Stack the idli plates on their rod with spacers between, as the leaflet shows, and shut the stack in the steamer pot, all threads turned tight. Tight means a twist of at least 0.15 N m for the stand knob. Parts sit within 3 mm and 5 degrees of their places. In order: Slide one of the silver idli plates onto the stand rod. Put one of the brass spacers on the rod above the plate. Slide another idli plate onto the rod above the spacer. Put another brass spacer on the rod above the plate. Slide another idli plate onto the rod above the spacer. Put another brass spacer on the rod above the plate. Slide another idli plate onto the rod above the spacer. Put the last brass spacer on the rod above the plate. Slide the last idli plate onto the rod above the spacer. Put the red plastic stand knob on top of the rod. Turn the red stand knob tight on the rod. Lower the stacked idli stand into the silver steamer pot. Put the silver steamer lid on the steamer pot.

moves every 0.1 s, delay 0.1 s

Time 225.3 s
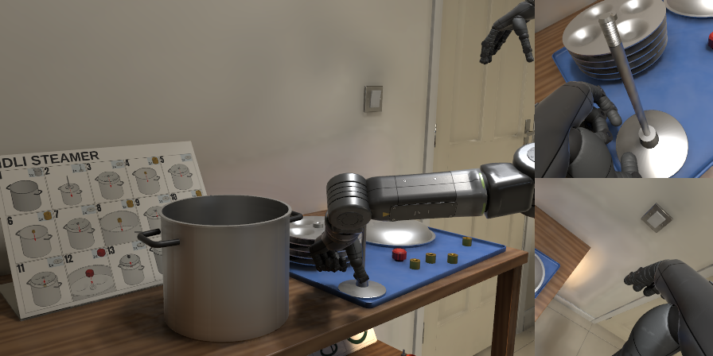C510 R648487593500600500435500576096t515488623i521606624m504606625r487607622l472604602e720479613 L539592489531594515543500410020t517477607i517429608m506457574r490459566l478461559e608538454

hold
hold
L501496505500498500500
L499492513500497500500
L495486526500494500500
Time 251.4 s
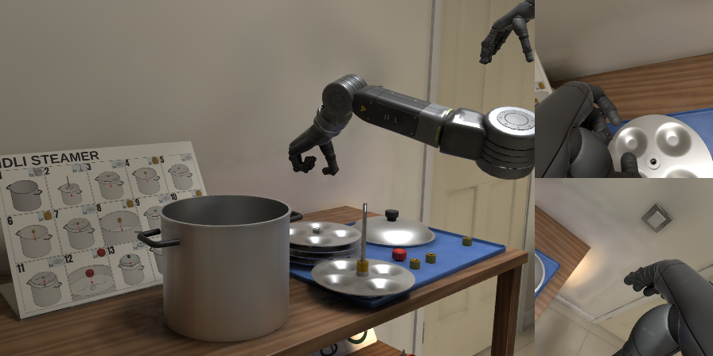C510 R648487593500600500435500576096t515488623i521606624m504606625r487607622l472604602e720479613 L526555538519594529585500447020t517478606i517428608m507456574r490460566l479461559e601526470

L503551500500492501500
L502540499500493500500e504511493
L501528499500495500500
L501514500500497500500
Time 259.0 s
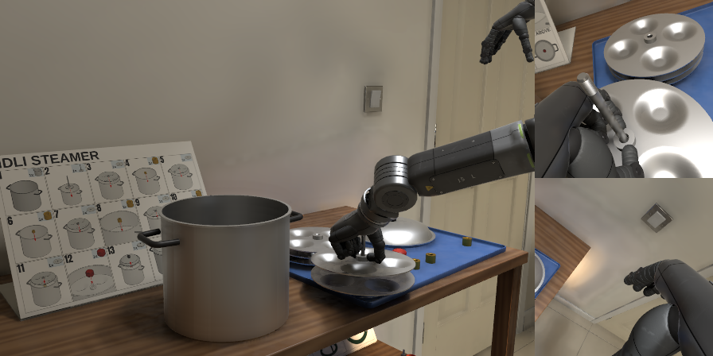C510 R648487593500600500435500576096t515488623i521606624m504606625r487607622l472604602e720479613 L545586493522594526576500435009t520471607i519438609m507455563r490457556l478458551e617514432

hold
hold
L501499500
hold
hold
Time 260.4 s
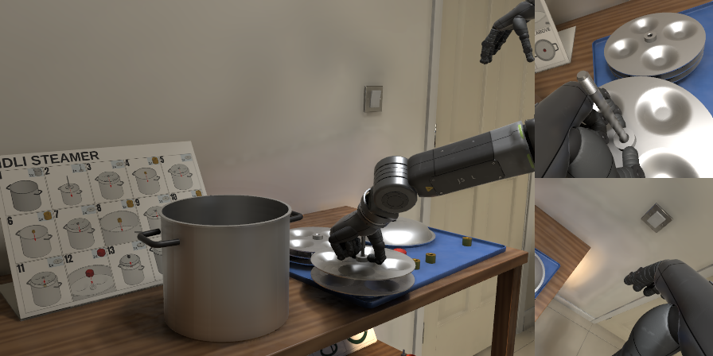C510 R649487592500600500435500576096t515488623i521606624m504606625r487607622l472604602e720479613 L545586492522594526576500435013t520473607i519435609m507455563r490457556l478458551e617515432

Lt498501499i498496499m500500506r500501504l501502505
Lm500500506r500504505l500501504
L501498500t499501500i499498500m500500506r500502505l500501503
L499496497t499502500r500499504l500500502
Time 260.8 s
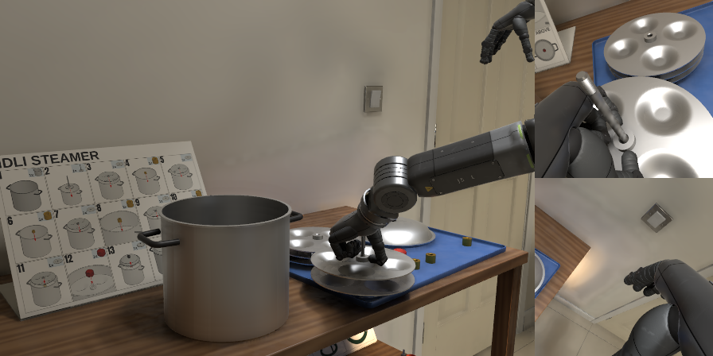C510 R649487593500600500435500576096t515488623i521606624m504606625r487607622l472604602e720479613 L545586492523594526576500435018t518476606i517430607m507456569r490459560l478460555e617515432

L496492494r500499503
L492482489m499500501r500500502l501500502
L488472486500499500500
L490458488500496500500r500501501l500500502
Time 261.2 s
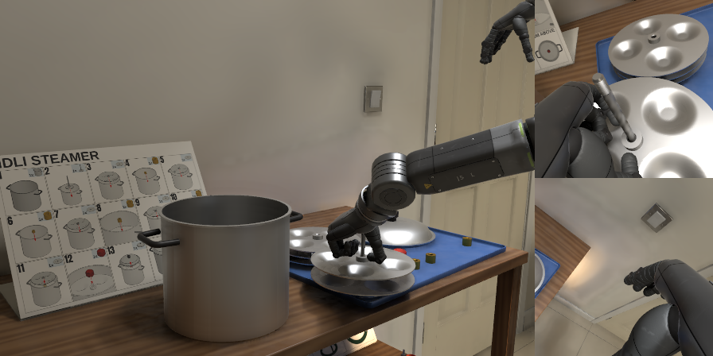C510 R649487593500600500435500576096t515488623i521606624m504606625r487607622l472604602e720479613 L543584490523594526576500435021t517478606i517428608m506456573r490459565l478460557e617514432

L495449493500492500500l500500502
L501443498500490500500
L504441502500489501500
L512445509500488500500
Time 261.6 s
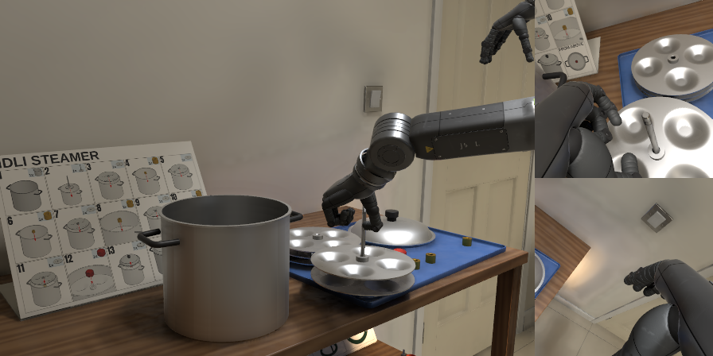C510 R648487593500600500435500576096t515488623i521606624m504606625r487607622l472604602e720479613 L540566487520594528581500442021t517478606i517428608m506456574r490460566l478461559e620510429

L521451517500487500500
L532465525500487500500
L540479532500488500500
L545494536500488499500
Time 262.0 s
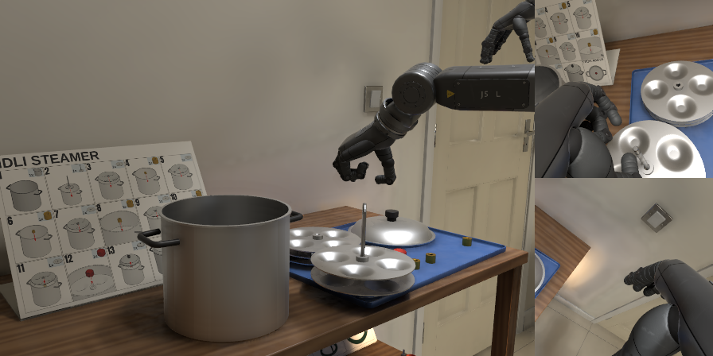C510 R649487592500600500435500576096t515488623i521606624m504606625r487607622l472604602e720479613 L547547492514594531590501456021t517478606i517428608m506456574r490460566l478461559e627502423

L545506536501489499500
L541519533501488499500e503489501
L537531529500488500500e496499504
L530541524500488500500
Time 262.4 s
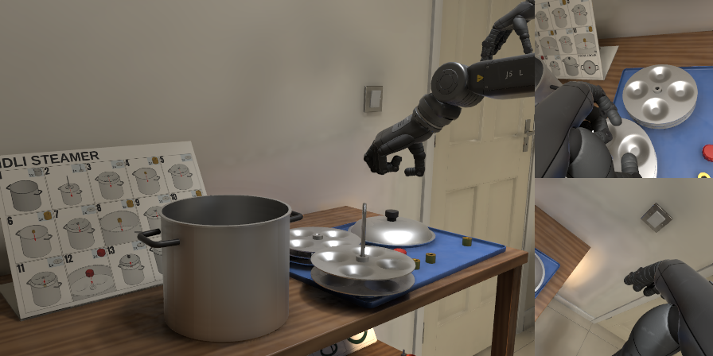C510 R649487593500600500435500576096t515488623i521606624m504606625r487607622l472604602e720479613 L564549506510594533596500471021t517478606i517428608m506456574r490460566l478461559e631494422

L523549519501489500500
L518552515501489499500
L516553513500489500500
L516551512500490500500
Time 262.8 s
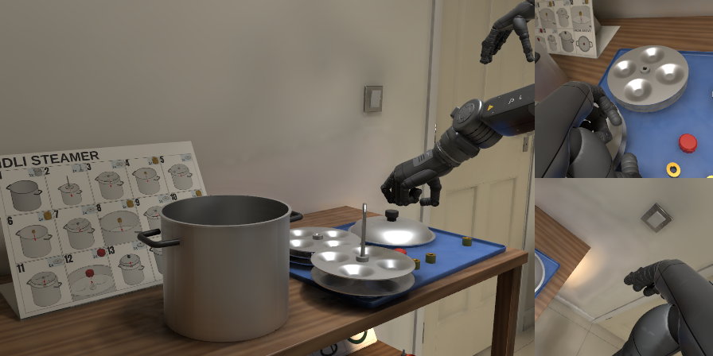C510 R649487592500600500435500576096t515488623i521606624m504606625r487607622l472604602e720479613 L573567514505594534599500486021t517478606i517428608m506456574r490460566l478461559e626499425

L514547511500491500500
L511536508500493500500
L507523506500495500500
L504511503
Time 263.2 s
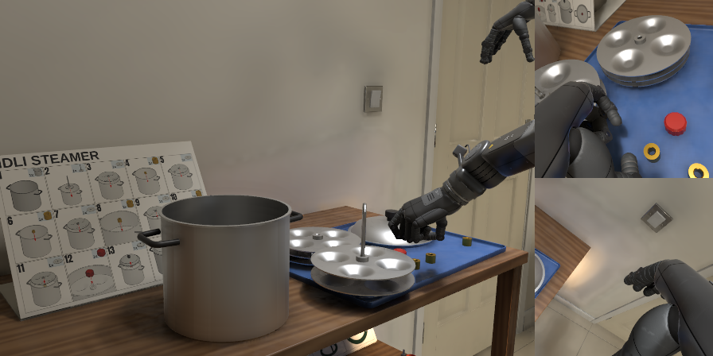C510 R649487593500600500435500576096t515488623i521606624m504606625r487607622l472604602e720479613 L578585519501594535600500498021t517478606i517428608m506456574r490460566l478461559e619510430

hold
L501499500
hold
hold
L501503503500501501500
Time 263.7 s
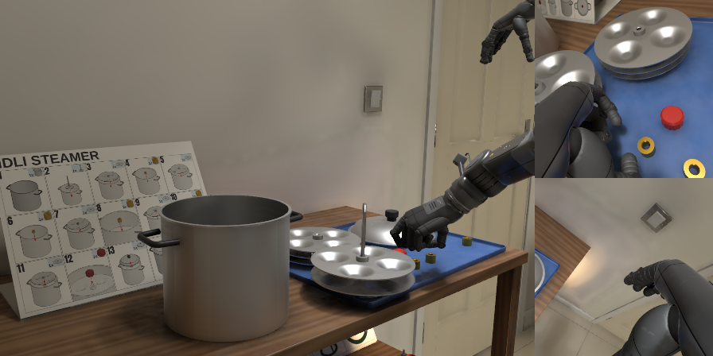C510 R649487593500600500435500576096t515488623i521606624m504606625r487607622l472604602e720479613 L579589519500594535600500500021t517478606i517428608m506456574r490460566l478461559e618512431

L501507506500502501500
L502515510500505500500
L502519512500506500500
L502520510499505500500
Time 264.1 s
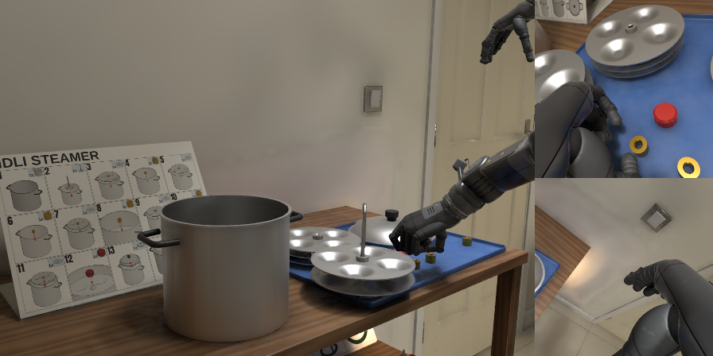C510 R649487593500600500435500576096t515488623i521606624m504606625r487607622l472604602e720479613 L579593522501594535600500496021t517478606i517428608m506456574r490460566l478461559e617515433

L501516506499503500500
L501512503
L501509502
L502505501
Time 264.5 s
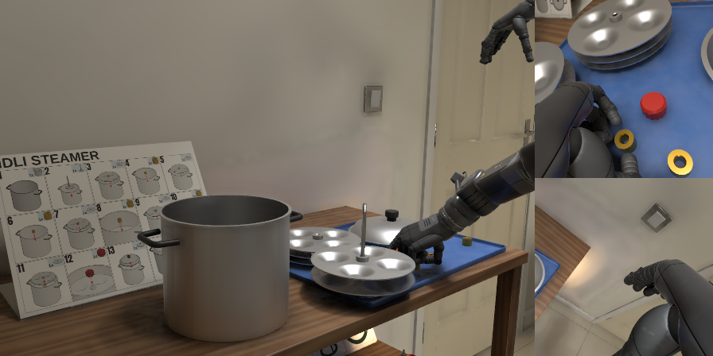C510 R649487593500600500435500576096t515488623i521606624m504606625r487607622l472604602e720479613 L579599524503594534600500492021t517478606i517428608m506456574r490460566l478461559e615520435

hold
hold
Lt500497500i500503500
Lt500492500i500508500
Lt500494500i500501500
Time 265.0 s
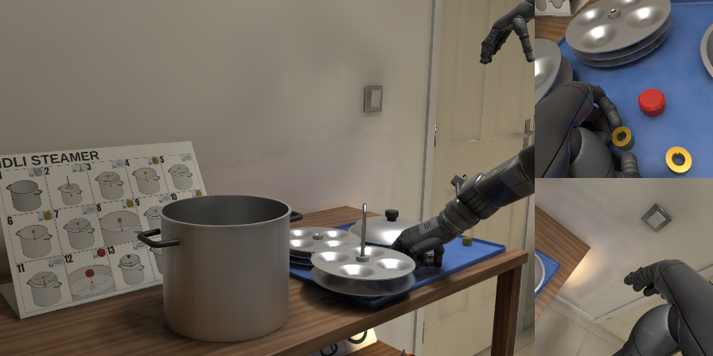C510 R649487593500600500435500576096t515488623i521606624m504606625r487607622l472604602e720479613 L579600524503594534600500492019t517477606i517430608m506456574r490460566l478461559e615521436

Lt500497499i501503499m501500499r500500499l501500499
Lt500501500i500504500m500500501r500499500l501500500
Lt500499500i500505500
Lt500498500i500504500r500500501
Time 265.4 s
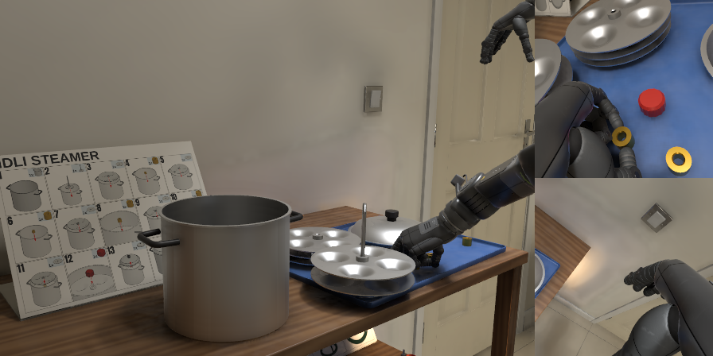C510 R649487593500600500435500576096t515488623i521606624m504606625r487607622l472604602e720479613 L579600524503594534600500492012t517472606i517435608m506456574r490460566l479461559e615521436

Lt500496500i500499500
Lt500499499i500503499
Lt501496498i501507497m500500497r500500497l500500498
Lt501492496i502511495
Lm500500497r500500497l500500497
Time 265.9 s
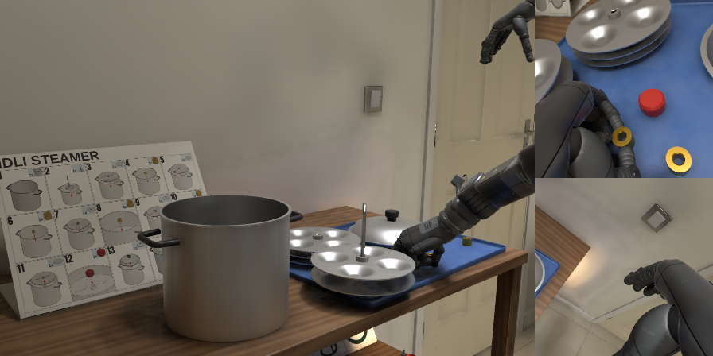C510 R649487593500600500435500576096t515488623i521606624m504606625r487607622l472604602e720479613 L579600524503594534600500492009t517471606i518437608m506456573r490460566l479461559e615521436

L501498501t501490496i502510496m500500497r500500497
L501493501m500500497r500500497l501499498
L500486500m500500497r500500497l501499498
L499477498m500500497r500500497l500499498
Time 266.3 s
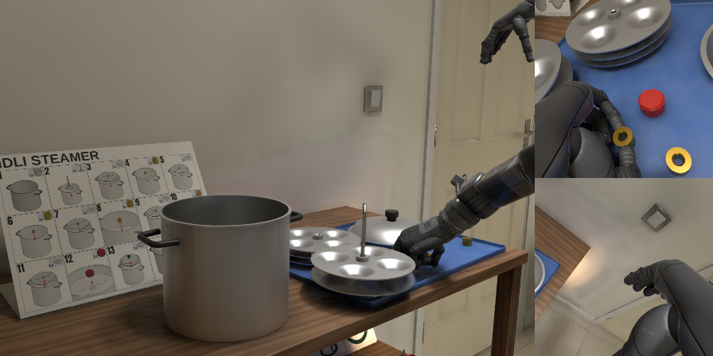C510 R649487593500600500435500576096t515488623i521606624m504606625r487607622l472604602e720479613 L579600524503594534600500492008t518470606i518437608m506456569r490460562l479460556e615521436

L498469497
L495460495m501500497r500499497l500500498
L493452492
L491447490m500499497l500499498
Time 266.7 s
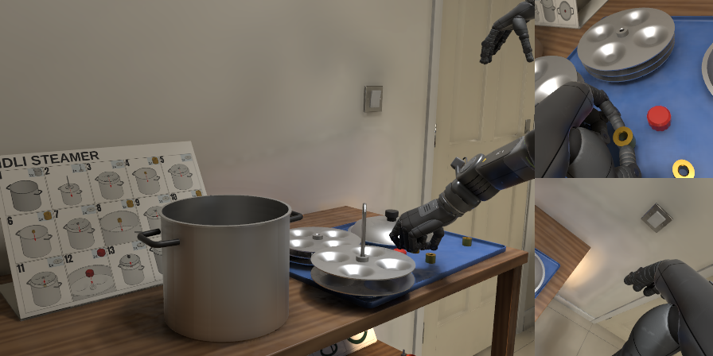C510 R649487593500600500435500576096t515488623i521606624m504606625r487607622l472604602e720479613 L578589523503594534600500492008t518470606i518437608m506456566r490460558l479459553e617515433

L491445490
L491445490r499499499l500499499
L490445489
L485449484
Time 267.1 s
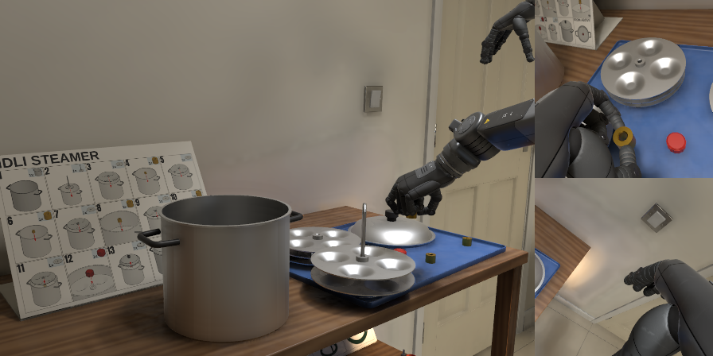C510 R649487593500600500435500576096t515488623i521606624m504606625r487607622l472604602e720479613 L574568519503594534600500492009t518470606i518437608m506455563r490459557l478458551e622505428

L479454478r500498499e516485488
L472468470e516487488
L466481465e514490490
L463494462
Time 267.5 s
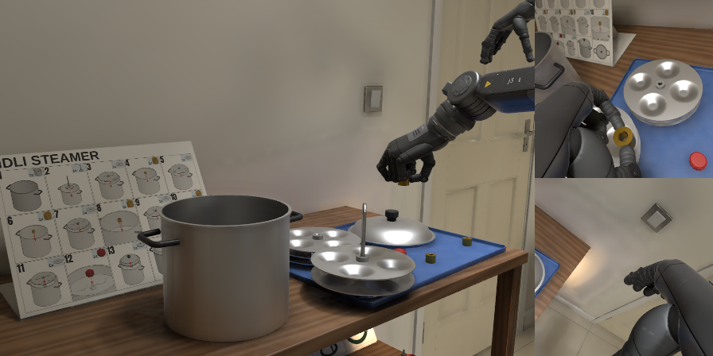C510 R649487593500600500435500576096t515488623i521606624m504606625r487607622l472604602e720479613 L566551510503594534600500492009t518470606i518437608m506455563r490457556l478458551e628498423

L463501462
L465505464
L469507468500500501500
L478506477
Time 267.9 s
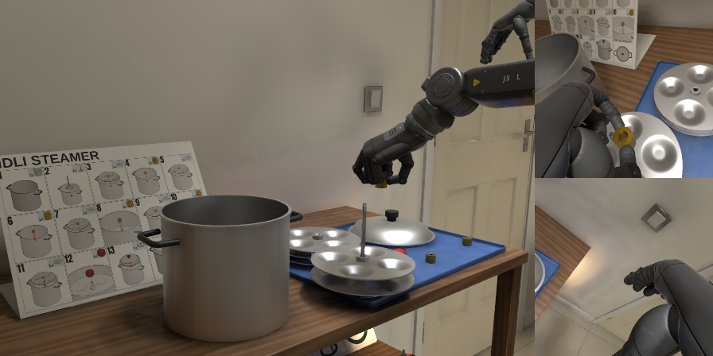C510 R649487592500600500435500576096t515488623i521606624m504606625r487607622l472604602e720479613 L552551495503594534600499492009t518470606i518437608m506455563r490457556l478458551e631496421

L487504485
L495501493
L499500498
hold
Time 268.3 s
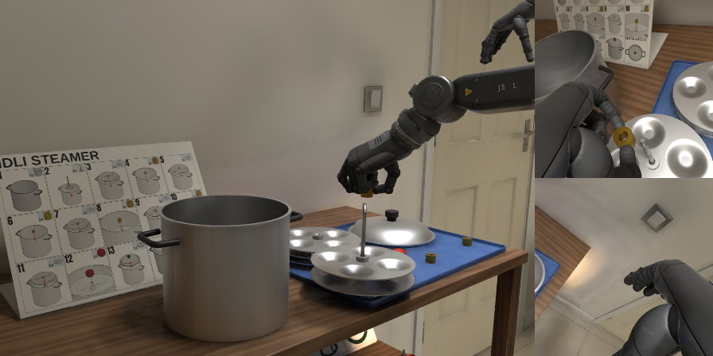C510 R649487592500600500435500576096t515488623i521606624m504606625r487607622l472604602e720479613 L545553488503594534600500492009t518470606i518437608m506455563r490457556l478458551e631497422

hold
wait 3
L501499502
hold
hold
